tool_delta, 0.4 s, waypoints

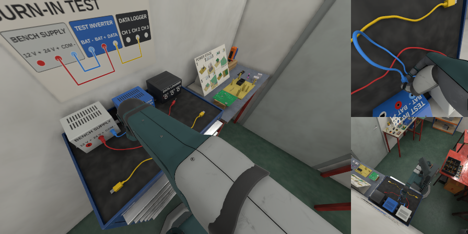R -153 433 312, 3 59 81, -54 69 -48, 2, tips 16 34 124, 17 58 126, 7 45 63. Base. Head 55 50. Camera 1441, 0 77 64, 100 0 0

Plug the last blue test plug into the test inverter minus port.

R496503504499498495498t501507498i500493498m500500500 B500500500 E499500
